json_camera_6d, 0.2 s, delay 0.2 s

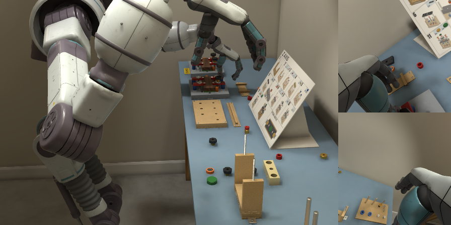R 132 -123 1065, 4 90 43, 97 6 -24, 119, tips 21 -14 152, 30 130 154, 6 130 155. L 292 -181 2276, 0 88 47, -100 1 -3, 40, tips 14 -27 153, 34 -87 155, 9 -87 154. Base. Camera 1696, -3 -91 -42
{"right": {"position": [0.132, -0.123, 1.065], "rotation": [0.243, -0.424, 0.872, 0.969, 0.065, -0.239], "gripper": 0.119, "thumb": [0.021, -0.014, 0.152], "index": [0.030, 0.130, 0.154], "middle": [0.006, 0.130, 0.155]}, "left": {"position": [0.292, -0.181, 2.276], "rotation": [0.031, 0.467, -0.884, -1.000, 0.013, -0.029], "gripper": 0.040, "thumb": [0.014, -0.027, 0.153], "index": [0.034, -0.087, 0.155], "middle": [0.009, -0.087, 0.154]}, "base": [0.000, 0.000, 0.000]}

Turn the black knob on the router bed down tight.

{"right": {"position": [0.132, -0.122, 1.064], "rotation": [0.243, -0.426, 0.871, 0.969, 0.065, -0.239], "gripper": 0.119, "thumb": [0.021, -0.014, 0.152], "index": [0.030, 0.130, 0.154], "middle": [0.006, 0.130, 0.155]}, "left": {"position": [0.271, -0.168, 2.251], "rotation": [0.035, 0.470, -0.882, -0.999, 0.019, -0.030], "gripper": 0.034, "thumb": [0.022, -0.032, 0.153], "index": [0.034, -0.087, 0.155], "middle": [0.009, -0.087, 0.154]}, "base": [0.000, 0.000, -0.001]}
